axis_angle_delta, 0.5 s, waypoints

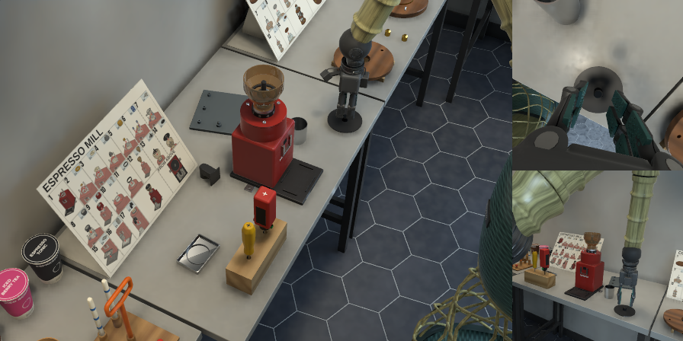R 545 -508 64, 1 0 -100, 0 -100 0, 44. Base. Camera 485 972 1452, 14 -64 -75, -98 -21 0

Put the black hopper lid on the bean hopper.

position: 0.0 -0.1 -3.5; gripper: 4.1
base: 0.0 0.0 0.0
